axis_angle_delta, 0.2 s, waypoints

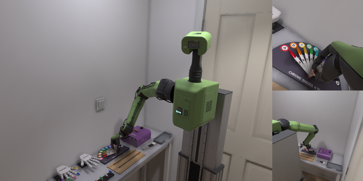R 137 -566 62, 0 0 -100, 20 -98 0, 0, tips 5 37 124, 25 56 125, 7 45 71, -10 41 64. Base. Camera 946 558 902, -64 -72 -26, -75 66 3

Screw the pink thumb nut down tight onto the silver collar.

position: 0.0 0.0 0.0; thumb: 0.9 0.4 -0.2; index: -0.4 -0.4 -0.3; middle: 0.0 0.0 0.0; ring: 0.0 0.0 0.0
base: 0.0 0.0 0.0
